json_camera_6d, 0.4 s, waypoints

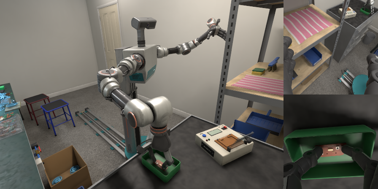R 69 263 588, 6 92 39, -67 -25 70, 33, tips 0 -23 145, 23 97 134, 0 27 146, -23 97 134. L 626 -468 1247, -7 79 -61, -100 -2 10, 126, tips 0 76 145, 23 -74 147, 0 -74 147, -23 -74 147. Base. Camera 500, -7 -92 -39
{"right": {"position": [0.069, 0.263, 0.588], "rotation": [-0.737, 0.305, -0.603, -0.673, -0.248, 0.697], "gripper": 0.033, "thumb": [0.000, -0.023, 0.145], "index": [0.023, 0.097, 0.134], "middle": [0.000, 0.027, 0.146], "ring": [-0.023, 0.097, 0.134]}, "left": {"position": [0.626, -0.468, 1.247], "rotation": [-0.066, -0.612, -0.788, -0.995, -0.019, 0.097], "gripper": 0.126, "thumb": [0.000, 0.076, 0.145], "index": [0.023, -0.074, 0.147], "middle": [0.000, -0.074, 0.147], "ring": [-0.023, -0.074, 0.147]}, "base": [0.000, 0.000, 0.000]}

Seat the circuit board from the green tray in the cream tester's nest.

{"right": {"position": [0.068, 0.253, 0.584], "rotation": [-0.737, 0.305, -0.603, -0.673, -0.248, 0.697], "gripper": 0.018, "thumb": [0.000, -0.019, 0.144], "index": [0.023, 0.090, 0.139], "middle": [0.000, 0.020, 0.145], "ring": [-0.023, 0.090, 0.139]}, "left": {"position": [0.626, -0.468, 1.247], "rotation": [-0.066, -0.611, -0.789, -0.995, -0.019, 0.097], "gripper": 0.126, "thumb": [0.000, 0.076, 0.145], "index": [0.023, -0.074, 0.147], "middle": [0.000, -0.074, 0.147], "ring": [-0.023, -0.074, 0.147]}, "base": [0.000, 0.000, 0.000]}
